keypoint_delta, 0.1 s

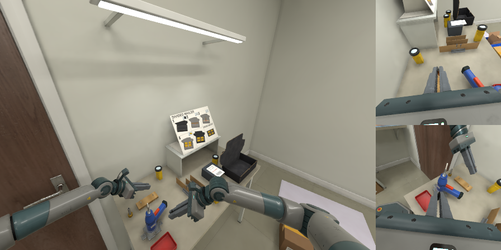R -70 602 380, -73 68 5, 7 0 100, 7. L -238 629 557, 52 63 58, 74 0 -67, 7. Base. Camera 1568, 0 39 92, 100 0 0

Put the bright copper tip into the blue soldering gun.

R500500499500500508499500493 L489459448496499503508499493
